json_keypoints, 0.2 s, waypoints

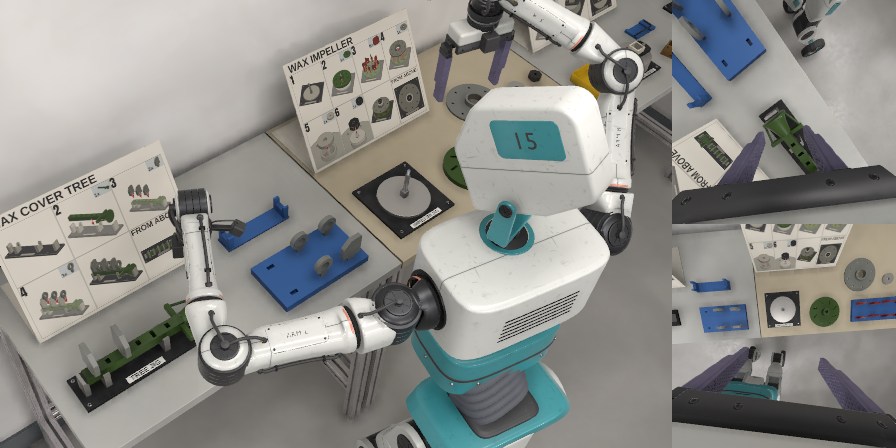R 435 -147 467, 0 0 -100, 0 -100 0, 128. L 383 493 174, 1 1 -100, -96 27 0, 70. Base. Camera -619 803 1631, 54 -34 -77, -46 -89 7
{"right": {"points": [435.4, -146.6, 586.5, 435.3, -72.7, 466.5, 435.3, -220.7, 466.6]}, "left": {"points": [382.6, 491.1, 293.9, 340.1, 504.9, 173.8, 426.7, 480.4, 174.1]}, "base": [0.0, 0.0, 0.000]}

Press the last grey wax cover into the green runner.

{"right": {"points": [435.4, -146.8, 586.5, 435.4, -72.8, 466.5, 435.4, -220.8, 466.5]}, "left": {"points": [387.8, 438.5, 290.8, 347.6, 457.1, 170.6, 429.7, 420.3, 171.1]}, "base": [-0.3, 0.0, 0.000]}
